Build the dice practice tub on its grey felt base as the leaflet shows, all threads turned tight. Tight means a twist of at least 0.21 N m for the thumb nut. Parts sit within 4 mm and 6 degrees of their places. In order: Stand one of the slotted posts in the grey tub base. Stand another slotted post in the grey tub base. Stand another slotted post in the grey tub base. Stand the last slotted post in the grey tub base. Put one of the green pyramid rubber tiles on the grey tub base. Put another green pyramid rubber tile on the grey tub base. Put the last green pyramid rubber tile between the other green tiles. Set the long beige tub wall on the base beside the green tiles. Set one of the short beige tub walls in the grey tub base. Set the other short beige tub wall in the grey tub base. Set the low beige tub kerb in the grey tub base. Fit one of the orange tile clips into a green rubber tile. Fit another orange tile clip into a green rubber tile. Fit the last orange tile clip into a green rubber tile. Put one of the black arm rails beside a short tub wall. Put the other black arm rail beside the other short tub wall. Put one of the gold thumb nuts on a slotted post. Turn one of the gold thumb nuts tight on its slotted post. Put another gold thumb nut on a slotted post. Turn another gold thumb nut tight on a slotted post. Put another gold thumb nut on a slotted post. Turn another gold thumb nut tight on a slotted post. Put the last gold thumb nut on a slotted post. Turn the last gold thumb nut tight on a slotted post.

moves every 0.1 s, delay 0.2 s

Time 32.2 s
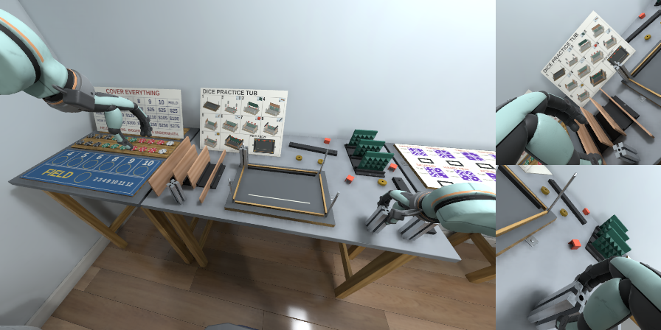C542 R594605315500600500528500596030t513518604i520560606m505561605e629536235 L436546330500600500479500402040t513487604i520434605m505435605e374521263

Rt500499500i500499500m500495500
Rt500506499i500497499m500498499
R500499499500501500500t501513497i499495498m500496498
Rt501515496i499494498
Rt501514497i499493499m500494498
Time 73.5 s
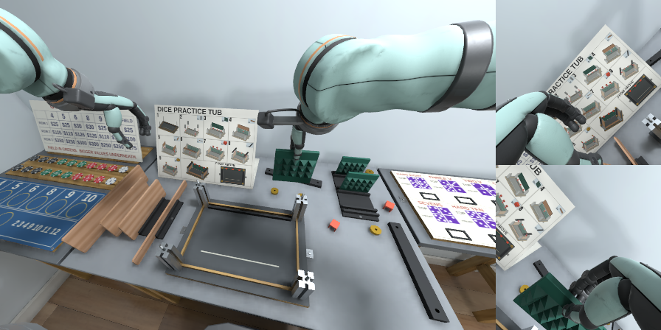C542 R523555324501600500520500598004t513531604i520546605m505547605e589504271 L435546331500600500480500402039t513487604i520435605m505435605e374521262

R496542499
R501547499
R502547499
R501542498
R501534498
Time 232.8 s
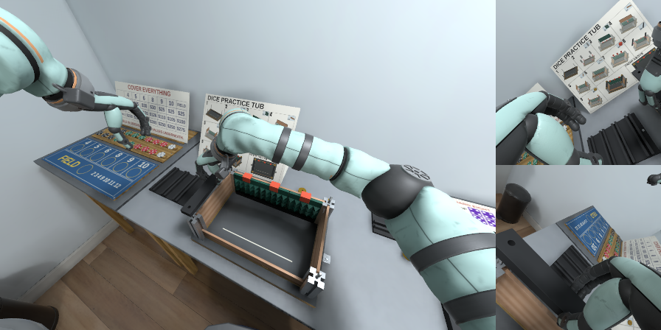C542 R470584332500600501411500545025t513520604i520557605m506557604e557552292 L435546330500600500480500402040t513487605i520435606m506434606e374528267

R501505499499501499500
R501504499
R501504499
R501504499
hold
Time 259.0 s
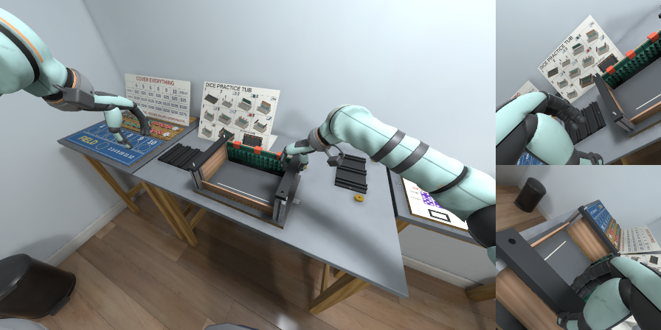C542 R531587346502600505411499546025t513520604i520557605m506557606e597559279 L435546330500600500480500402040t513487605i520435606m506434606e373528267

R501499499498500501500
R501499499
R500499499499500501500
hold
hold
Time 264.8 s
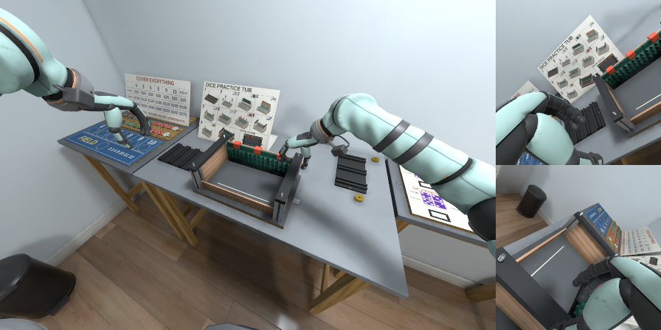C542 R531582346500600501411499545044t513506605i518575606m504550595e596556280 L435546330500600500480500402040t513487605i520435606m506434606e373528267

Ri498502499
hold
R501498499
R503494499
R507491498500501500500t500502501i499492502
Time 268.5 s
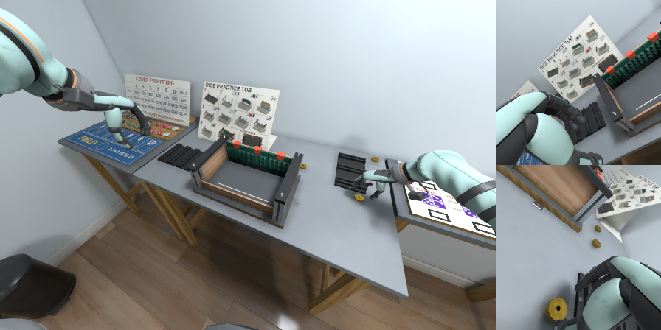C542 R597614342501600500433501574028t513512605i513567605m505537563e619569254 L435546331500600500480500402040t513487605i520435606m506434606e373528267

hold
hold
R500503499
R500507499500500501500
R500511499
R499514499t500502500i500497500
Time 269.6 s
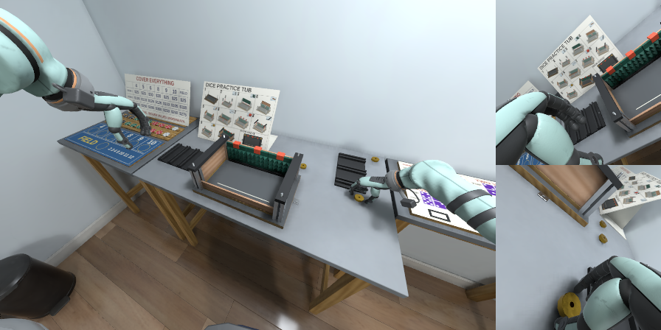C542 R596622342500600501433500574024t513514605i513564605m505537562e618573253 L435546331500600500480500402040t513487605i520435606m506434606e373528267

Rt500502500i500498500
Rt500505500i500495500
hold
Rt500505500i500496500
Rt500505500i500496500
Rt500505500i500496500
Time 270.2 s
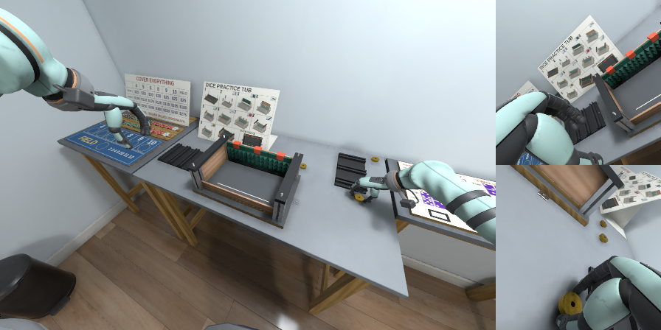C542 R596622342500600501433500574017t513518605i513560605m505536563e618573253 L435546331500600500480500402040t513487605i520435606m506434606e373528267

Rt500502500i500498500
Rt501507498i501493498m500500498
Rt501512497i501488497m500500497
Rt501514496i502487496
Rt501514496i502486496m500500497
Rm500500497
hold
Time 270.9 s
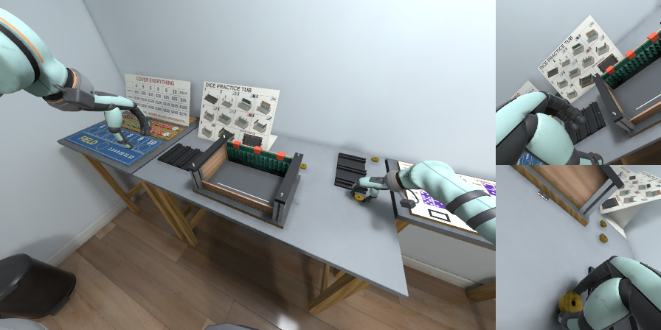C542 R596622342500600501433500574013t513521605i513558605m505537560e618573253 L435546331500600500480500402040t513487605i520435606m506434606e373528267

Ri501487497m500500497
hold
hold
R500493499m500500498
R499485498
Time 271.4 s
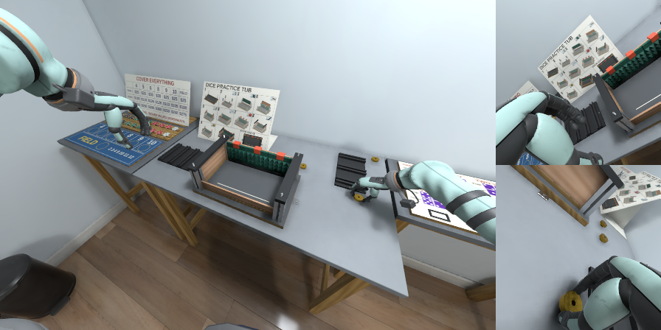C542 R596622342500600501433500574013t513522604i513558605m505537556e618573253 L435546331500600500480500402040t513487605i520435606m506434606e373528267

R497477498
R492471497500499501500i502486496m500501498
R483469495
R475470492500499500500
R469473491
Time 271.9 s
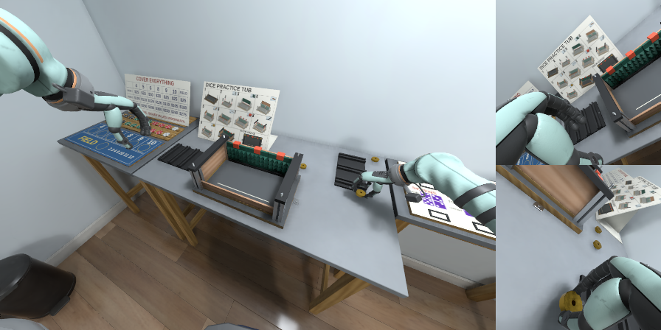C542 R593612341499600501433499574013t513522604i513558605m505537554e620568253 L435546331500600500480500402040t513487605i520435606m506434606e373528267

R466477490500498500500
R463480489
R461482489499498501500
R457482488499498501500
R454482487500498500500
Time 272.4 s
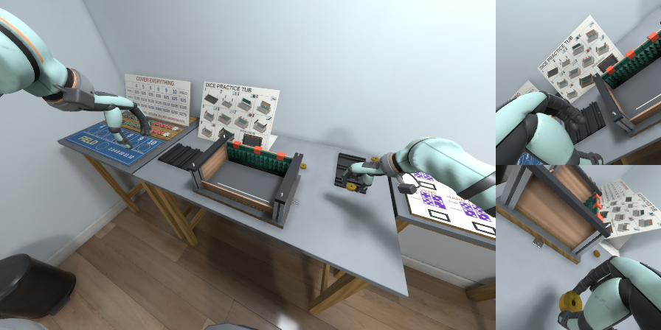C542 R577600337500600501431500573014t513522604i513558605m505538553e621563253 L435546331500600500480500402040t513487605i520435606m506434606e373528267

R453481487500498500500
R454481487500498501500
R460483488500498501500
R466486490500498501500
R473488492
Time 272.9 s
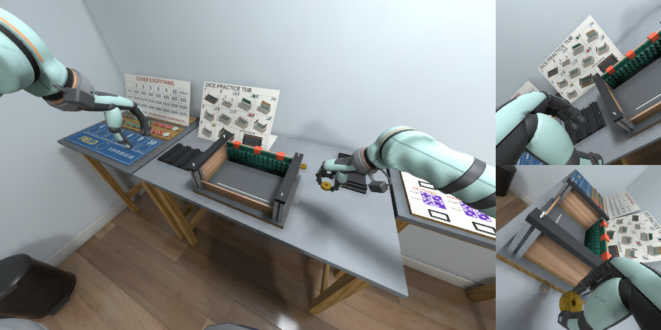C542 R550590330500600500428500570014t513522604i513558605m505538553e616558262 L435546331500600500480500402040t513487605i520435606m506434606e373528267

R478490493500499500500
R481491494
R482492494500499501500
R482492494
R482493494500499500500
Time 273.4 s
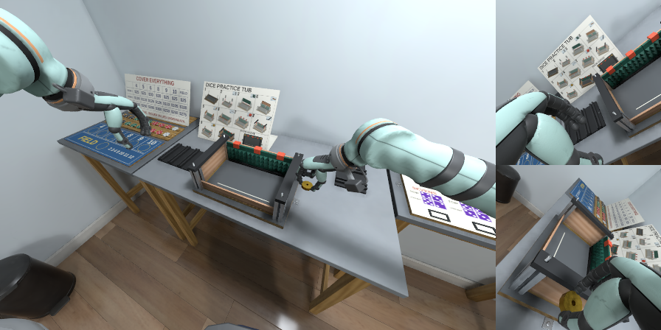C542 R537585327500600500427500569013t513522604i513558605m505538553e612555268 L435546331500600500480500402040t513487605i520435606m506434606e373528267

R482493494500499500500
R481494494500499500500
R481495494500499500500
R482498494
R487502495500499501500
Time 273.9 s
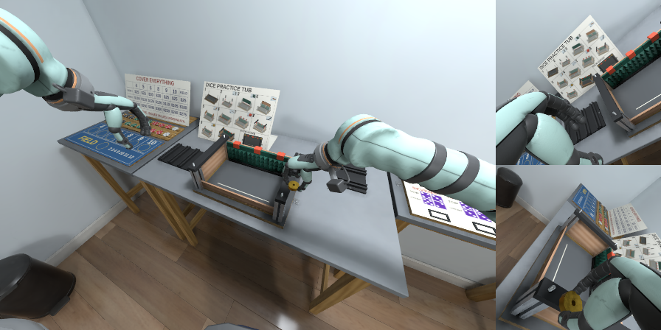C542 R527582325500600500426500567013t513522604i513558605m505538553e607553273 L435546331500600500480500402040t513487605i520435606m506434606e373528267

R493505496
R498504497
hold
hold
hold
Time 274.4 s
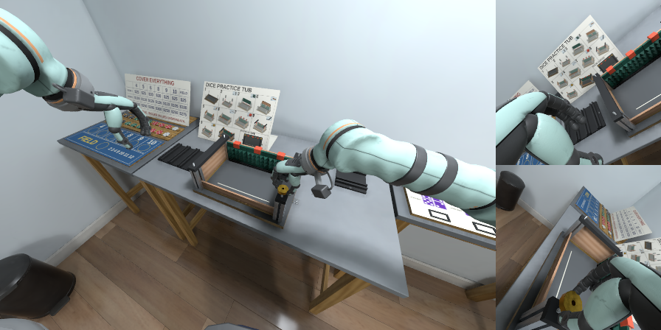C542 R520584323499600500425499566013t513522604i513558605m505538553e603554276 L435546331500600500480500402040t513487605i520435606m506434606e373528267

hold
hold
R502499499
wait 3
R500500500502500499500
R500502500503500499500
R500504499
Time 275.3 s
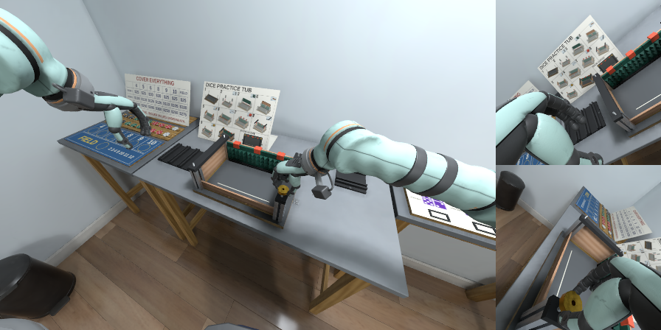C542 R520584323499600500425499566013t513522604i513558605m505538553e604554276 L435546331500600500480500402040t513487605i520435606m506434606e373528267

R501505499502500500500
R501506499501500500500
R501505498
R501502498
hold
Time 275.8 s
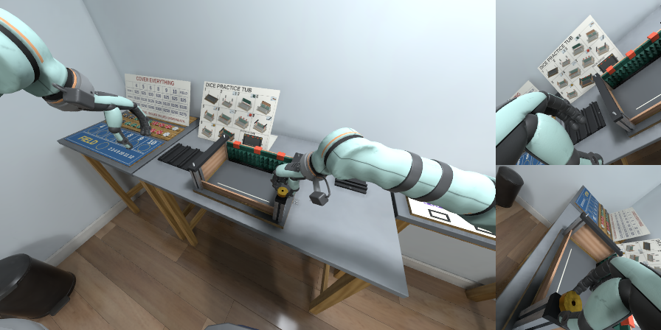C542 R520588323500600503425498566014t513522604i513558605m505538553e604557275 L435546331500600500480500402040t513487605i520435606m506434606e373528267

hold
R501499499t501507499i501493499
Rt500499500i500499500
Ri500501500
Rt500498500i500502500
Rt500498500i500502500
Rt500497500i500503500
Rt500495500i500504500m500499504
Ri500503500m500500505
Rm500500505
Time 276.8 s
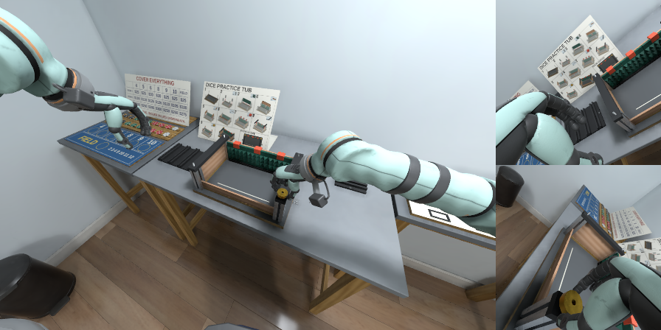C542 R520589323500600503425498566019t513518604i513562605m505538553e604557275 L435546331500600500480500402040t513487605i520435606m506434606e373528267

Rm500500505
R498498502499500500500m500500504
R493499506498500500500i499500500m500499504
R490499505498499500500
R490499499499497500500
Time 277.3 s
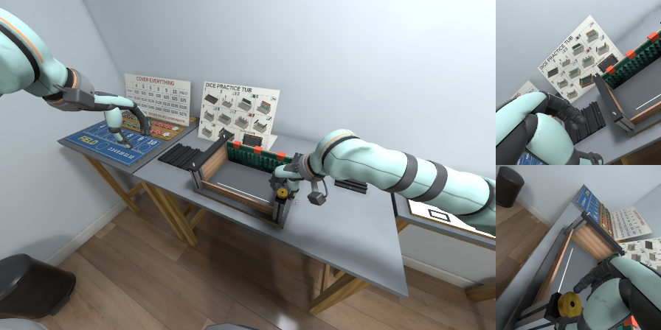C542 R519589325500600501425499566025t513513605i513564605m505537561e602557277 L435546331500600500480500402040t513487605i520435606m506434606e373528267

R490499496500497500500t501506500
R488499497500496500500t502509500
R488499501500496500500t502511500
R489499506500496500500t500514499
R493499510500496501500t498515499
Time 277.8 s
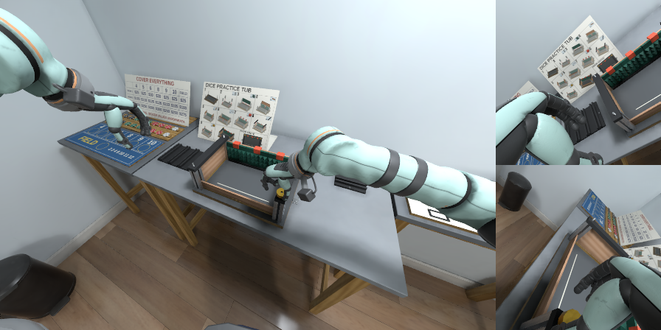C542 R514589325501600500422500562032t514506605i512564605m505536562e598557279 L435546331500600500480500402040t513487605i520435606m506434606e373528268

R499499512500496501500t495514498
R505499512501496500500t492510499
R510499509501496500500t491505499
R512499503500495500500t494500500
R512498497500496500500t496497500
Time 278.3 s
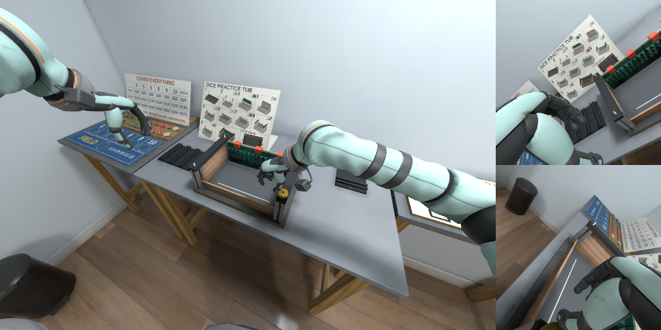C542 R513589330500600500417500556015t514523603i512564605m505536562e595558281 L435546331500600500480500402040t513487605i520435606m506434606e374529267

R510498492501496500500t498494501
R508499490500496500500t500493501
R505500488500496500500t503490502
R501500487500496500500t505489502
R497499487500496500500t508490502
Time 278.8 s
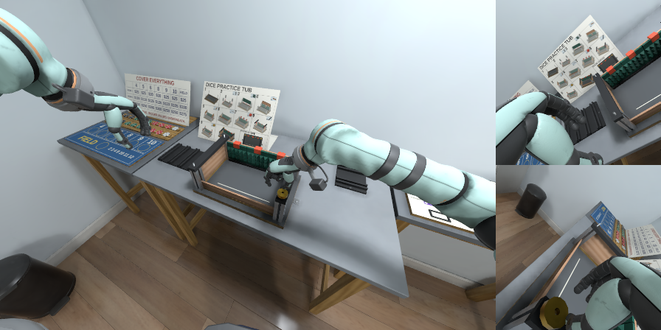C542 R518589327501600501413500549017t505521603i512564605m505536562e599558278 L435546330500600500480500402040t513487605i520435606m506434606e373528267

R494498487500496500500t511494501
R491499490500496501500t513499501
R488499494500496501500t512504500
R488499498499497500500t509507500
R488499503499497500500t505509500
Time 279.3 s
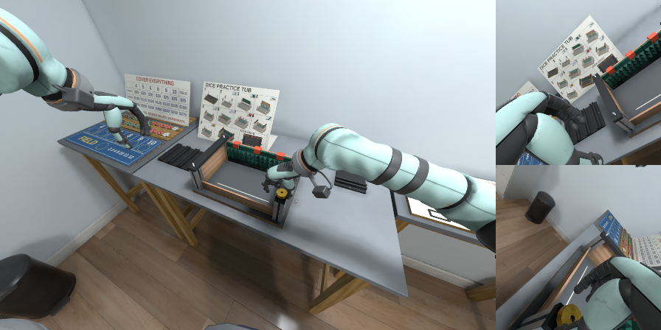C542 R515589323500600501409500541032t514505605i512564605m505536562e598559279 L435546330500600500480500402040t513487605i520435606m506434606e373528267

R491499507500496500500t500509500
R495499509501496500500t499509500
R501498510501496500500t497508499
R507499510500496501500t494505499
R511500508500496501500t492500500
